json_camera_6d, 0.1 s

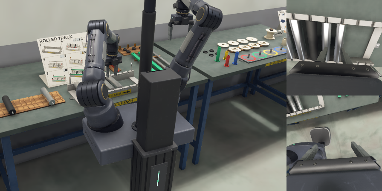R 195 -315 1757, -6 87 49, 90 -16 40, 110. L -191 -128 1983, -6 87 50, 84 -22 49, 43. Base. Camera 981, 6 -87 -49
{"right": {"position": [0.195, -0.315, 1.757], "rotation": [-0.432, -0.466, 0.772, 0.900, -0.164, 0.404], "gripper": 0.110}, "left": {"position": [-0.191, -0.128, 1.983], "rotation": [-0.534, -0.450, 0.716, 0.843, -0.221, 0.491], "gripper": 0.043}, "base": [0.000, 0.000, 0.000]}

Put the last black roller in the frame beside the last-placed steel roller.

{"right": {"position": [0.195, -0.316, 1.757], "rotation": [-0.432, -0.467, 0.772, 0.900, -0.166, 0.403], "gripper": 0.110}, "left": {"position": [-0.232, -0.133, 1.951], "rotation": [-0.527, -0.451, 0.720, 0.847, -0.216, 0.485], "gripper": 0.043}, "base": [0.000, 0.000, 0.000]}
